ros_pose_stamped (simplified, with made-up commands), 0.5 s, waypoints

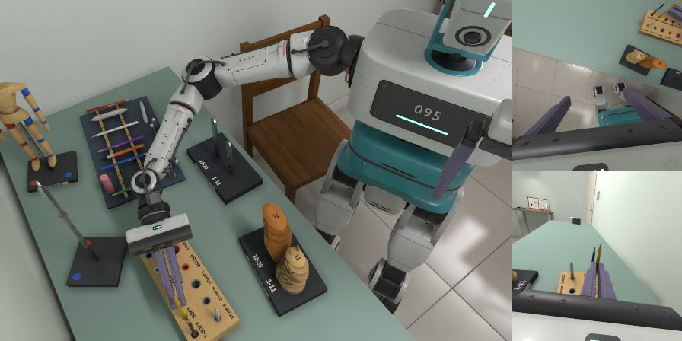R 620 -274 117, 61 75 -25, 78 -63 0, 6. L 349 128 417, 0 0 -100, 0 -100 0, 128. Base. Camera 761 -12 884, -52 -31 -80, -51 86 0
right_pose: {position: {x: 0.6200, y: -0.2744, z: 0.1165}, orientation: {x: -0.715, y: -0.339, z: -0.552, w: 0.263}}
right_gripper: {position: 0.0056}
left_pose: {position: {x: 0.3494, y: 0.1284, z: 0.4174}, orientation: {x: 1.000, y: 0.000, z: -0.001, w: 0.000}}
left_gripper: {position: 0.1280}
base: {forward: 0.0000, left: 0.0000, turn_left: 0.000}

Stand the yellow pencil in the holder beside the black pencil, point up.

right_pose: {position: {x: 0.6200, y: -0.2743, z: 0.0894}, orientation: {x: -0.715, y: -0.339, z: -0.551, w: 0.263}}
right_gripper: {position: 0.0000}
